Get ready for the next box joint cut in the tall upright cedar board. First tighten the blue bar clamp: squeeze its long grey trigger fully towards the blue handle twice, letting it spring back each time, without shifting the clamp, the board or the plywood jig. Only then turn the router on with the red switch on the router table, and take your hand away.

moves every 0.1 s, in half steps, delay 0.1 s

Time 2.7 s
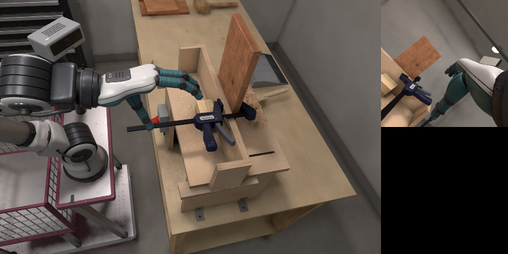C555 R498597330567574495571438534096t515488623i521606624m504606625r487607622e362620335

R508522493502496483500
R514534487504494475500
R518542487505490471500
R521546486504490468500
R520546488505490466500
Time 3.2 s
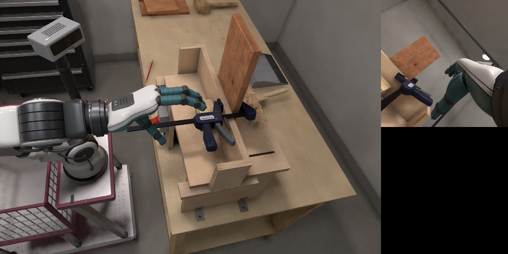C555 R503605327581559501554424536096t515488623i521606624m504606625r487607622e359630321

R520546488507490467500
R521546486506492469500
R517538489503492474500
R513530493502494480500
R506516497501496489500
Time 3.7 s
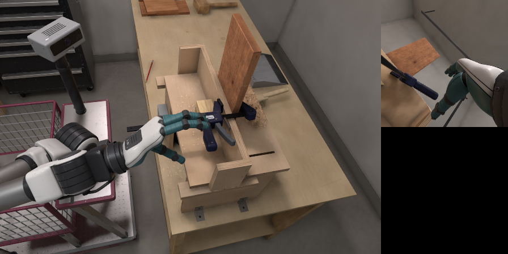C555 R509616324593534511528411536096t515488623i521606624m504606625r487607622e366656291

hold
hold
hold
R511504508
R527512517502500501500
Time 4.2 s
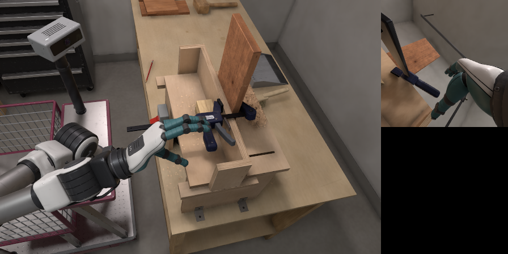C555 R510618324594531512525410536096t515488623i521606624m504606625r487607622e369662286

R540520526
R547524530
R553526529501500498500
R550522525
R546518520
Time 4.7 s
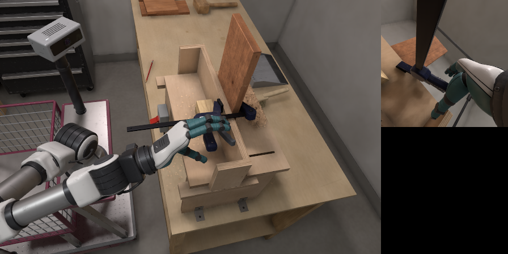C555 R524625330594531512525410534096t515488623i521606624m504606625r487607622e381660283

R543514517500500500500
R537510511
R527508508
R518506505
R511502506500500500500
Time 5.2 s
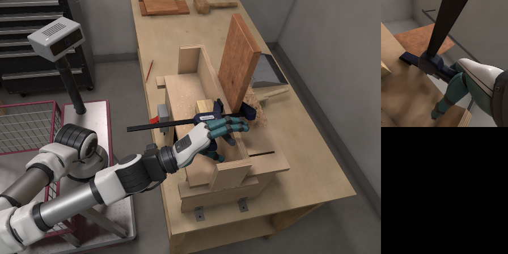C555 R535629333594531513525409534096t515488623i521606624m504606625r487607622e393658280

R504498502
hold
hold
hold
Rt501501500i500501500
Rt524515503i501509496m500505499r500501500
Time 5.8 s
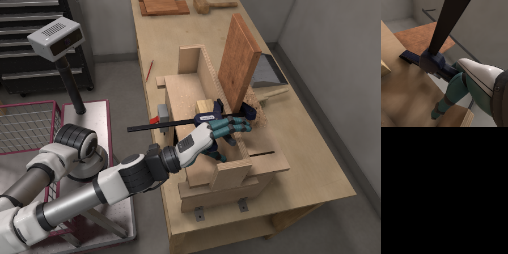C555 R535629333594531512525409534096t515488623i521606624m504606625r487607622e395658280

Rt552545494i503520490m500517497r499510496
Rt558573475i505535476m500530490r498521491
Rt529588457i505531475m500537481r496525487
Rt491575457i503517484m500528481r496525482
Rt477556469i501505494m501514489
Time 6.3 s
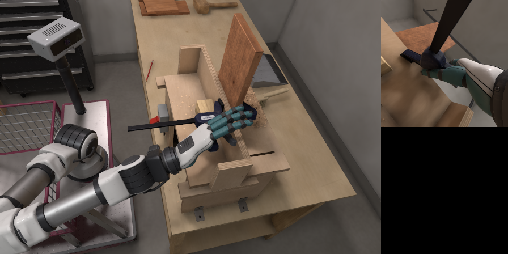C555 R536630333595530511525410536079t584548603i526641601m504644611r484631611e395658279

Rt483546477i500498502r499506495
Rt483540484i499470519m500486511r500496504
Rt481529493i496421513m500434522r502461520
Rt467524500i494406474m501396490r505413506
Rt453516502i495435449m501411448r507405461
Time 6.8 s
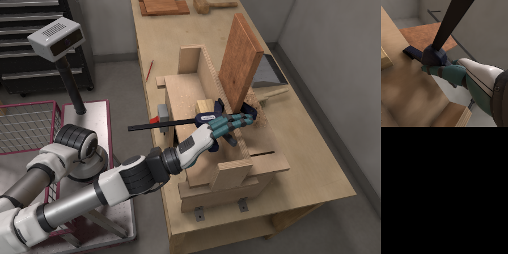C555 R536630332595530509524412540029t584552601i524584618m504608626r484617617e395658280

Rt454515501m502456444r505440438
Rt464515496i499488464m501489464r502484451
Rt481508492i500499475m500500484r500501474
Rt488509490i500501482m500501488r500502482
R495492502t494510488i500502482m500501488r500502482
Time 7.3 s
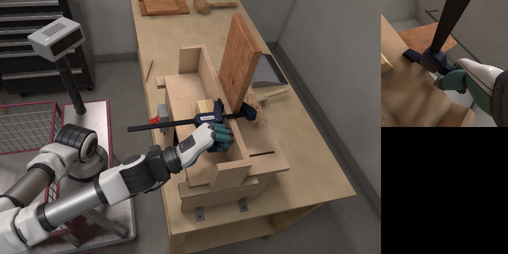C555 R536630334594532512525411537000t536556609i521541577m506540574r490538571e395658280

Rt499509490i500502482m499501487r500503481
Rt499511488i500503481r500503481
Rt501513486m500502486r500504480
Rt502514485i500502481m500502486r500505480
Rt502515485m500503485
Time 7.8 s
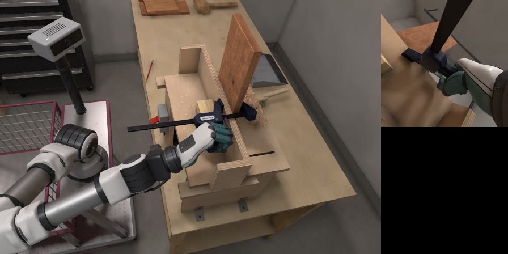C555 R536630334594531511525410536000t532557606i520542575m505539572r490536568e395657280

Rt502516484i500502481m500504484r499506481
Rt502517483m500504483r499507482
Ri500501481m500504484
Rt503518482i500501480m500505484r499506482
Rt503519481
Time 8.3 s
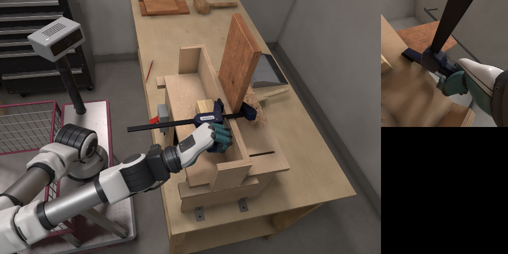C555 R536630333594531510526410536000t532557606i520542574m505537569r490536566e395657280

Rt502506498i500497497m500501498r500502494
Rt500494508i500496519m500498507r500501499
Rt494467519i501516544m500513535r499502522
Rt488442518i502549548m499545551r497528548
Rt485444508i504566530m499567544r495558551
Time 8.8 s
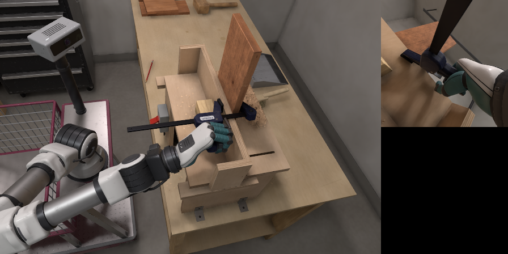C555 R536629334594531512525410535000t531538621i521545608m504540593r490535581e394657280

R497496501t491461499i500548506m499555520r496566529
Rt492482496m499529502r498547505
Rt495493498i498507498m500510499r502521497
hold
Rm500502500r501501500
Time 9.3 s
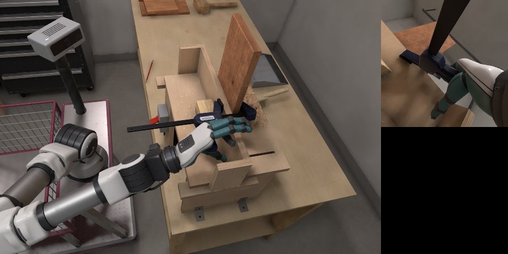C555 R536629334594531512525410534096t515488623i521605624m504605625r487607621e395658280

Rt509505502i500504498m500502500
Rt540529500i501513494m500512498r500504499
Rt559560485i504527484m500527493r498516493
Rt547584465i505532477m500536484r497523488
Rt507586453m500530483r496525484
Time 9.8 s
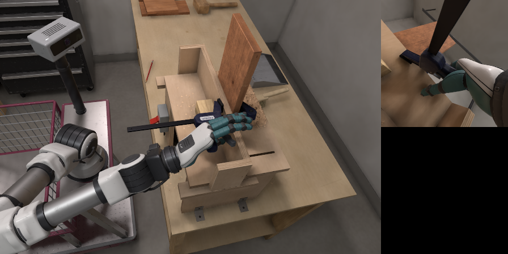C555 R536629333594531512525410534084t567527618i524626614m504626621r486618618e395658280

Rt482561465m500519485r497522483
Rt484549472m500510491r498513489
Rt479547477i500490508m500501499
Rt481537488i498445521m500472518r500487510
Rt473527497i495408496m501414516r503440522
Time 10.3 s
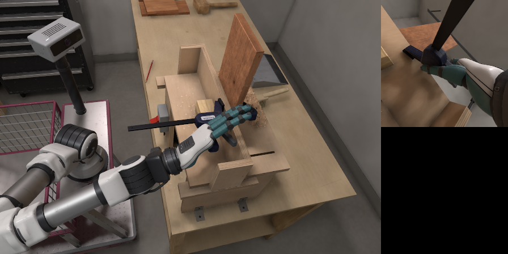C555 R536630332595530508524412541075t587552599i526635606m504650605r483643600e394658280

Rt460519502i495417457m501394473r507402493
Rt453512503i495457445m501425443r507414450
Rt460513498m500472450r505456443
Rt473513492i499493460m500492463r502484455
Rt487510491i500501470m500501479r500499469
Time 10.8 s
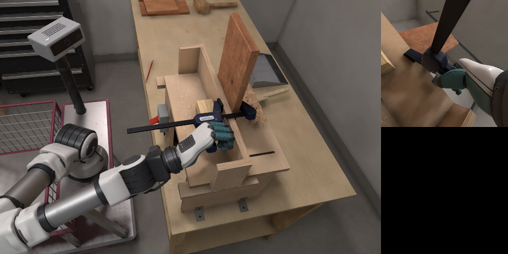C555 R536630334594532512525411538000t542557609i520542584m505541581r490538581e395659279

Rt491510490i501503476m501501482r500501477
Rt495511489i501503478m501501483r500502478
Ri501503479m500502483r500502479
Rt498513488i500503479r500502480
Rt499514487m500503483r500502479
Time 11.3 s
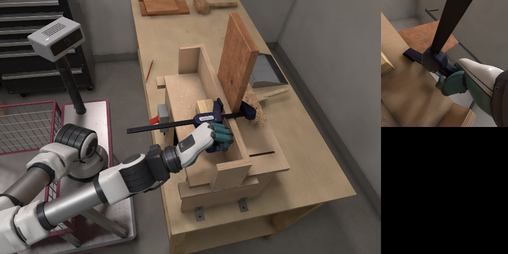C555 R536630334594532511526411537000t534557605i521543576m506541573r490540571e395657280

Rt499515487i500502479m500503483
Rt499514488i500497488m500500488r500499482
Ri500497504m500502510r500501507
Ri500498505r500502509
Ri500500506m500503511r500503510
Ri500500506m500505511r499505511
Ri500498504m500506511r499506511
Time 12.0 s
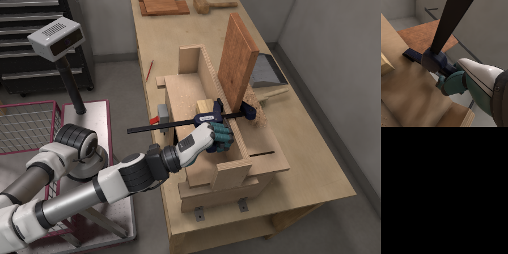C555 R536630334594533510527411536000t535558605i521540584m506540582r490538578e394656281

Ri500496503m499504509r498507511
hold
Ri499498504m500491499r501493500
Ri499498503m500491499r502492500
Ri499497503m501494501r502492499
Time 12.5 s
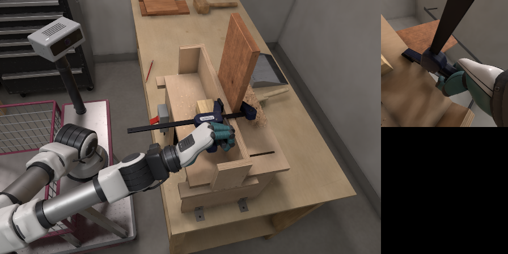C555 R536630334594532510526410536000t535557606i520538591m505543594r488543592e394656281

Rr502496499
Ri500496502m500501501r500500499
Ri501497503
Rt498509495i501496486m500499483r500499482
Rt497509496i501509468m500503473r500502472
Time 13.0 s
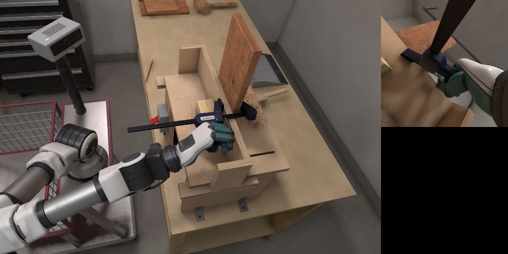C555 R536630334594532510526410535000t536556606i520536594m505537594r490536590e394656281

Rt497507496i501510467r500503473
Rt496510494i501510471m500503483r499502478
Rt495511494i500504481m500501486r500501480
Rt494510496i500503481m500501485r500501480
Rt496511495i500502481m500501485r500501480
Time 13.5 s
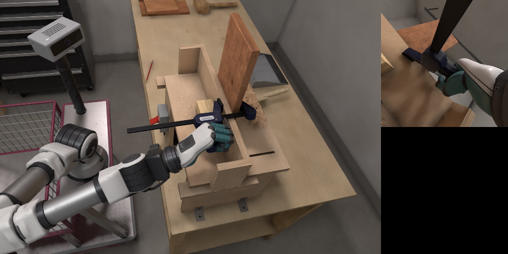C555 R536630333594532510527411536000t537557604i520543577m505541574r490540572e394656281

Rt496514493i501501481m500501485r500501480
Rt496515493i501501480m500502484r499502479
Rt496516492m500502483r499502478
Rt496517492i500501479r499503477
Rt495518491m500503482
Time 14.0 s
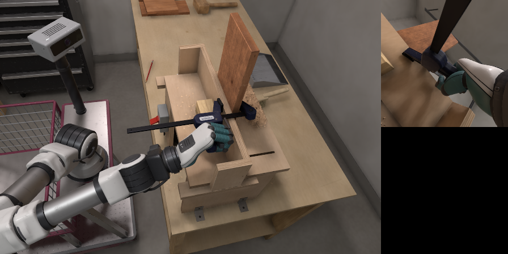C555 R536630333594532511526411537000t536557605i521543576m505541573r490539571e394657280

Rt495520490i500500478r500503476
Rm500504481
Ri500500477r500503476
Rm500503480
hold
Rt495521490m499503479
hold
Rm500503478
Rm500503478
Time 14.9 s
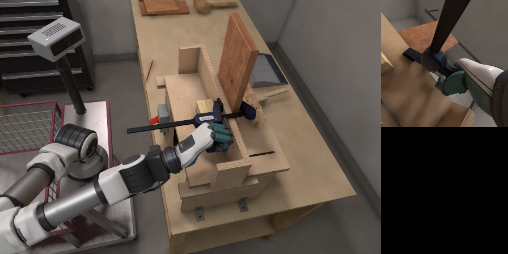C555 R536630334594531511525411537000t535557605i521542576m505540572r490539570e395658280

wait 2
Rt495521489
Rt495519492i499496487m500497493r500497488
Ri500497504m500502509r500502509
Ri500498505m500502510r500502509
Ri501499506m501504511r500504510
Ri500498504m500505511r499505511
Ri500495502m500503509r499505510
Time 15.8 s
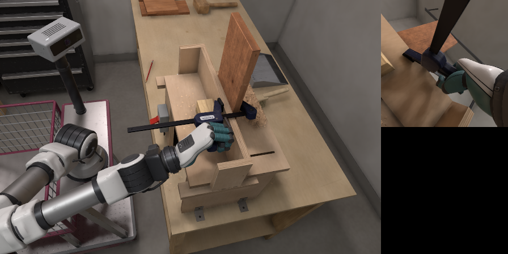C555 R535630333594533511527411537000t535560607i521541586m506542584r490539581e394656281

Ri499493500m500499506r499502508
hold
Ri499496502m500492499r501492499
Ri499494501m500494501r501493500
Ri499493499m500496503
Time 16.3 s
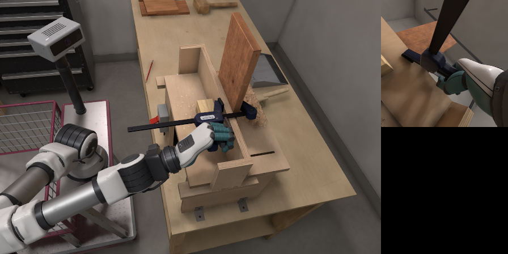C555 R535630333594532511527410536000t536559608i520539591m506538592r490538590e394657280

Ri500492498m500500504r500499500
Ri501492498r500501500
Rt498508493i501496485m500499484r501498482
Rt499507493i501509468m500504472r500502472
Rt498507492i501511468m500503475r500501476
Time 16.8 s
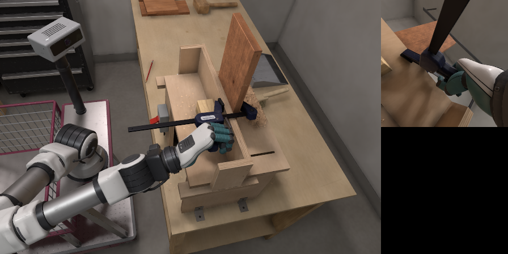C555 R536630333594532511526410535000t537558607i520538591m506536585r490535581e394657280

Rt497507493i501510472m500504483r500501483
Rt497509492i500504482r500500485
Rt496509492i501503482m499502487r500500484
Rt495512491i501502482m499502486r500501483
Rt496511492i501502481m499502485r500501482
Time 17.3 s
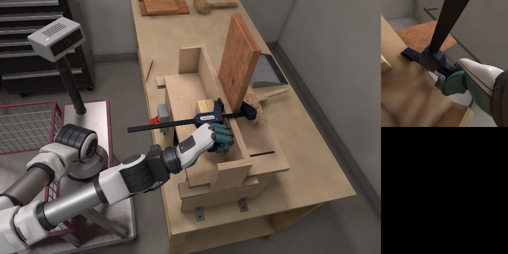C555 R536630333594532511526410536000t536557605i521543577m505541574r490539572e394657280

Rt497512491i501501480m500502485r500501481
Rt497513491i501500479m500502484r500502480
Rt496515490m500503483r499503480
Ri500500478r499503479
Rt496517489m500504482
Rt497518488i500500477r500503478
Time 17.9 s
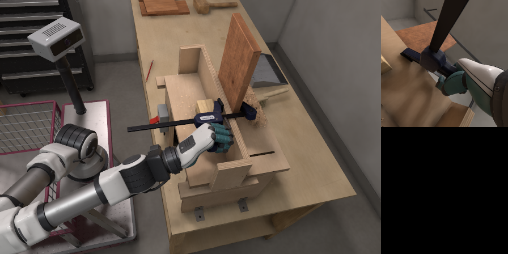C555 R536630333594531511525410536000t534557606i521542576m505540573r490538570e395657280

Rt498518486m500505481r500503478
Rt499518484m500505481r500503478
Rt499516486m500505482
Rt499516486i500501478r500503479
Ri500502478m500505481
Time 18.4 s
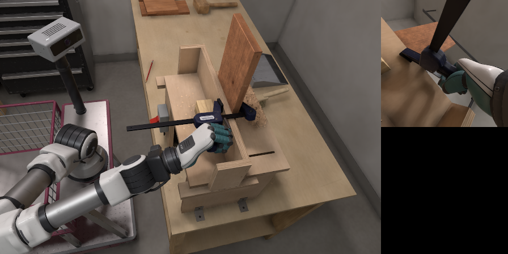C555 R536629333595529511524409535000t532564602i521541575m505539572r490536569e395659279

Rt500515486
Ri499502478
Ri499503478
Rt501514485m501505480
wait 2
Rt501513487i500504478r500503479
Rt500511489m500505479
hold
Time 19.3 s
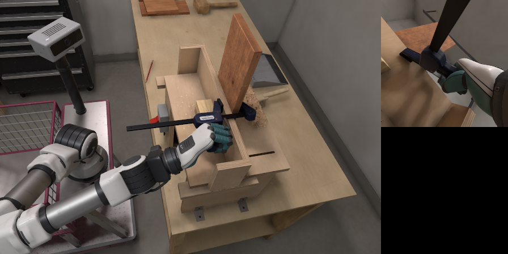C555 R536629333595529511523409535000t535567598i520541575m506538571r490536569e396660279

Rt499510490r500504479
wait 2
Rt498508492i500505479r499504479
Rt498508493
Rt498508494
Rt501493504i499504494m500499496r500500493
Rt500490507i499502500m500500498
Rt499478516i500503525m500501513r500499501
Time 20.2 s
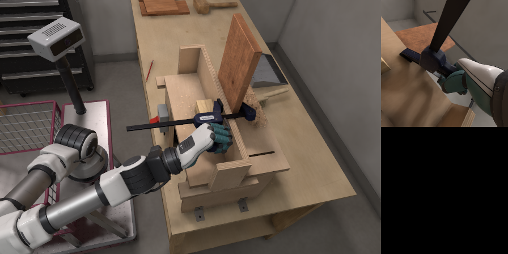C555 R536629333595529512523409535000t535564600i519541576m506537572r490536570e396660278

Rt492452525i502528546m499522541r499506528
Rt489440523i506557545m499551550r498537549
Rt487439513i502560525m499560537r496562544
Rt492466498i498538501m499547512r498562521
Rt490479494i497517495r499539501
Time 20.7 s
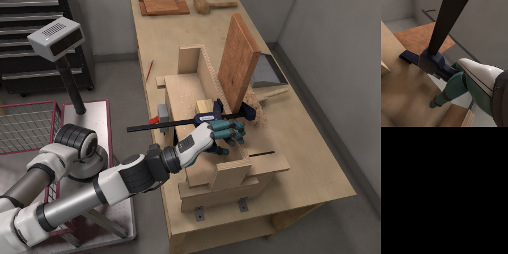C555 R536629334594531513525409534081t524498626i523596627m504590626r487581623e395658279

Rt491490497i498508498m500511499
Rt494497499
Ri500500501r500501500
Rt500502501
hold
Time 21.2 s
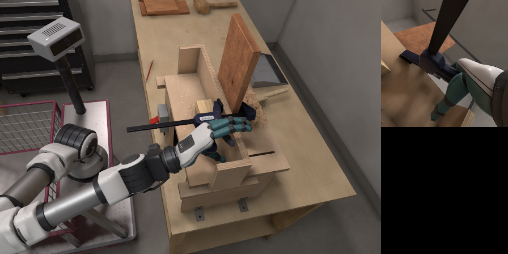C555 R536629333594531513526410534096t515486622i521607624m504607626r487607621e395658280

R496498503
R486492501t500501501
R471486498
R456480492
R447474489
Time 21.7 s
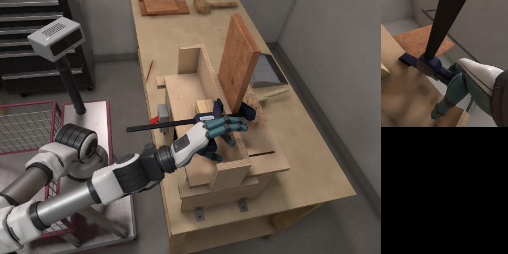C555 R532628333594531512525410534096t515488623i521604625m504607626r487607622e392658280

R434462482
R430450478
R431436485495496502500
R435430503486494504500
R451432530477490505500
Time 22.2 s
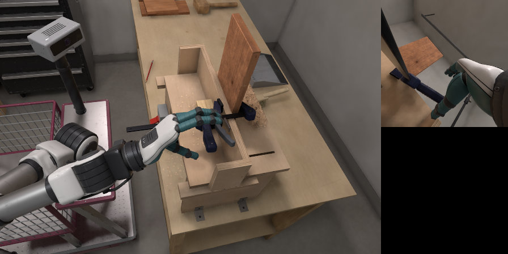C555 R515615328594532513526411538096t515488623i521604625m504607626r487607622e375658286

R467436553471486507500
R474442561468484508500
R472448560468484508500e511452529
R472456564467484507500
R472470564468486505500
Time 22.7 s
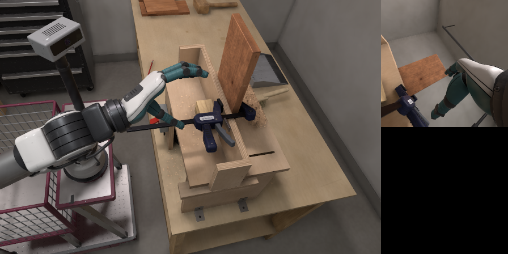C555 R506600342589543514525427564096t515488623i521604625m504607626r487607622e374645295

R471486566468486508500
R470498572468484508500
R470514575468484508500
R470526575468484508500
R470534575468484508500
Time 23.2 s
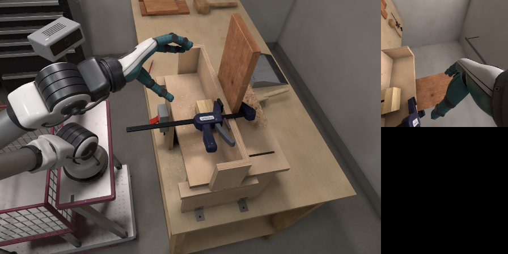C555 R498601361584553511519452586096t515488623i521604625m504607626r487607622e377636301

R470538575467484510500
R468538571467486510500
R468536567468486508500
R468536562468484508500
R468538558467484510500
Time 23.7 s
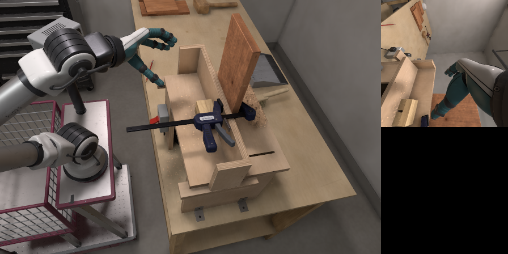C555 R490612380578562505508482598096t515488623i521604625m504607626r487607622e379630307

R469538553467484510500
R469538549468486508500
R470540538468486508500
R468542533466484509500
R470544525467484510500
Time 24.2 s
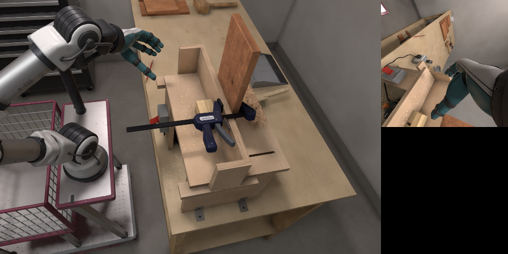C555 R483624392573568495494514599096t515488623i521604625m504607626r487607622e383624312

R471544520468486508500
R473546512468486508500
R474546506467484510500
R475548500467484510500
R477548496468486508500
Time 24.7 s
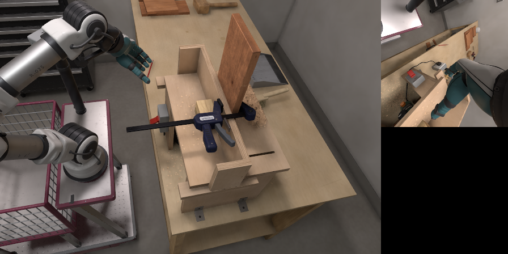C555 R476637395569570484478542588096t515488623i521604625m504607626r487607622e387620316

R478548490466486509500
R478548486466486509500
R482544483468486508500
R483542481467486510500
R484538480467486510500
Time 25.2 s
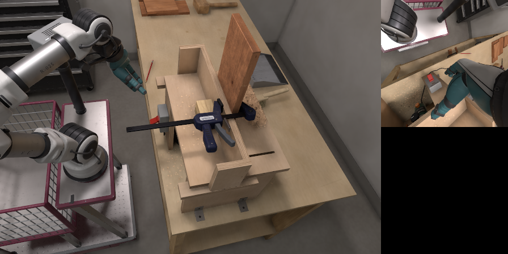C555 R471651390567568472463564567096t515488623i521604625m504607626r487607622e389618317

R483534481468486508500
R485532481467486507500
R487528482468486508500
R489522483473488508500
R493514487479492505500
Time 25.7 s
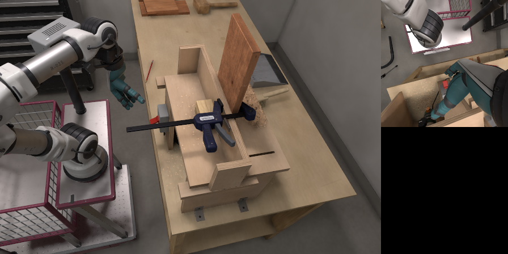C555 R467660384567563461450577540096t515488623i521604625m504607626r487607622e392616320

R497506494487496502500
R496500500
hold
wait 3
R499498502
R499500502
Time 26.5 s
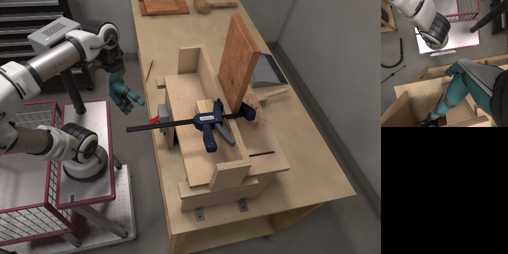C555 R467662382567561458448579532096t515488623i521604625m504607626r487607622e393614322

hold
hold
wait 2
Rt505502501i501504499
Rt534524502i502515494m500508499r500503499
Rt557555489i503524487m500519495r499512495
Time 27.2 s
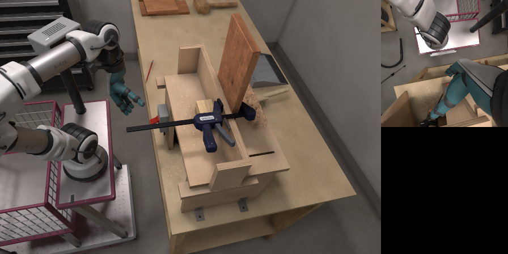C555 R467662382567561458448579532096t519489623i521606624m504607626r487607622e393614322

Rt552581469i504528481m500533487r497524488
Rt514588454i504524480m500536480r496527484
Rt486564463m500522485r496524482
Rm500510491
Rt489510494i500499500r499506494
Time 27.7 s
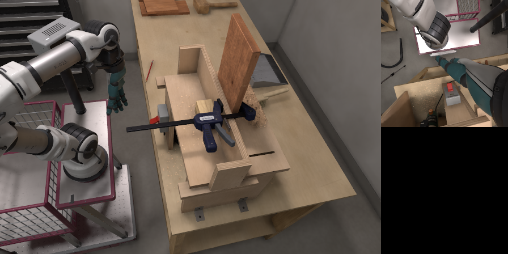C555 R467662382567561458448579532035t567596579i526641599m504649606r483641602e393614322

Ri499483511m500492506r500498502
Rt502498502i497460513m501467515r502479513
Rt504496503i497451505m501448510r504454514
Rt504496503i498463496m501450499r504445503
Ri499480495m500471494r502459493
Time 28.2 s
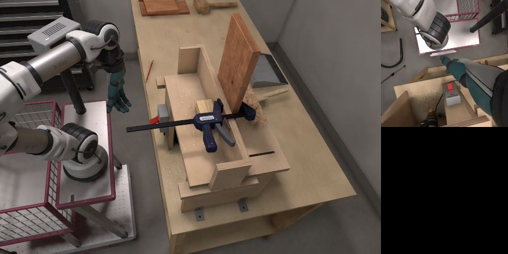C555 R467662382567561458448579532000t563598579i523595611m505606619r485608614e393614322

Rt502499500i500492498m500488497
Rt500499500i500495498m500494497r500494497
hold
R503516504
R511552506
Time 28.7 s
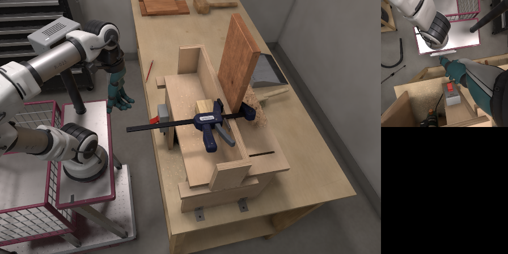C555 R467663382567561458448579532000t564596579i523581605m505584611r487579606e393614322

R519578508
R520586509e520488518
R519584508
R520586509
R522574510
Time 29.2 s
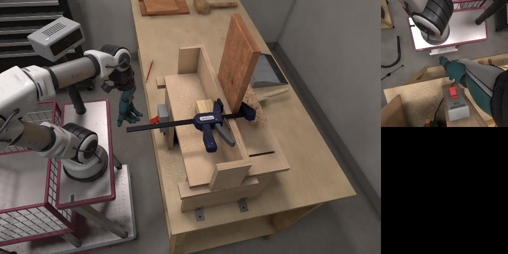C555 R473685384567561458448579532000t564596580i523581605m505584611r487579606e397611327

R526554510
R529532509
R529514509
R525502509
R521494507
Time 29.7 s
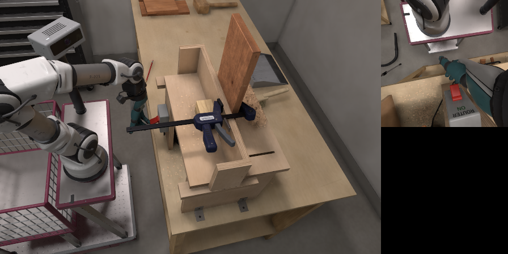C555 R481696386567561458448579532000t564596580i523581605m505584611r487579606e403606338

R515488506
R507482504
R503478504
R499476502
R497476501
